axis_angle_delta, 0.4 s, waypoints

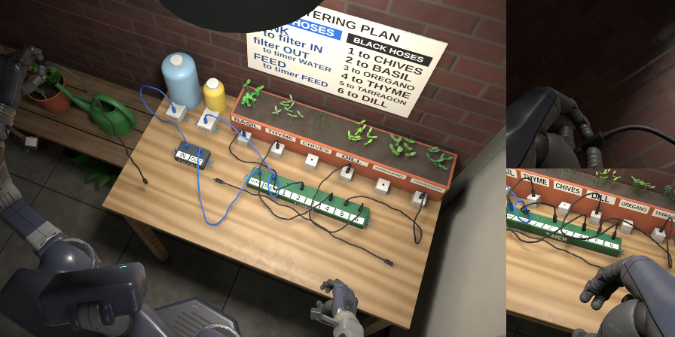R 356 -371 1042, -1 42 -91, 100 3 0, 29, tips 15 25 124, 24 69 126, 6 69 125, -10 40 66, -21 39 60. L 418 415 1546, 92 10 -37, -37 -8 -93, 2, tips 19 -34 106, 19 -56 107, 6 -46 62, -10 -43 56, -22 -42 51. Base. Camera 76 -327 2372, 36 22 -91, 48 -87 -2

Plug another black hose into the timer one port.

right position: -0.1 -0.1 0.1; rotation: 0.19 -0.98 0.01 0.2; gripper: 2.8; thumb: 0.0 0.0 0.0; index: 0.0 0.0 0.0; middle: 0.0 -0.1 0.0; ring: 0.0 0.0 0.0; little: 0.0 0.0 -0.1
left position: 0.0 0.0 0.0; rotation: 0.10 0.76 0.64 0.3; gripper: 0.1; thumb: 0.2 -0.7 -0.4; index: 0.1 0.7 -0.3; middle: 0.0 0.0 0.0; ring: 0.0 0.0 0.0; little: 0.1 0.1 0.1
base: 0.0 0.0 0.0
